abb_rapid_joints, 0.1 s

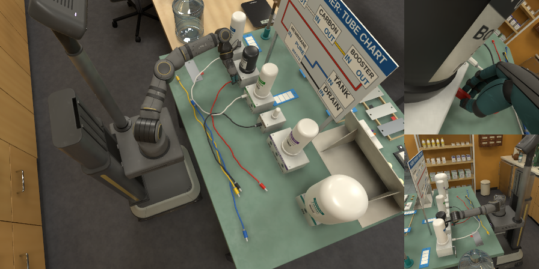R joints 117 -72 99 55 27 98 102, 521 163 45, 9 -11 -99, -10 -99 11, 8, tips 13 31 103, 21 51 105, 6 51 105. Torso joints 391. Base. Camera 124 -493 1043, 14 39 -91, 94 -34 0
MoveAbsJ [116.9,-71.9,99.0,54.5,26.8,98.4,102.2], vmax, fine, tool0;
g_MoveTo 7.7;
Set_thumb [12.5,30.9,103.5];
Set_index [20.9,51.4,104.9];
Set_middle [6.1,51.0,104.9];
Set_torso [390.9];
Set_base [0.0,0.0,0.0];

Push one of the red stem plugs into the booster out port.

MoveAbsJ [117.5,-72.0,99.2,53.3,27.0,98.6,102.4], vmax, fine, tool0;
g_MoveTo 0.0;
Set_thumb [17.5,61.9,86.5];
Set_index [16.9,34.4,97.9];
Set_middle [4.1,35.0,96.9];
Set_base [0.1,0.0,0.0];
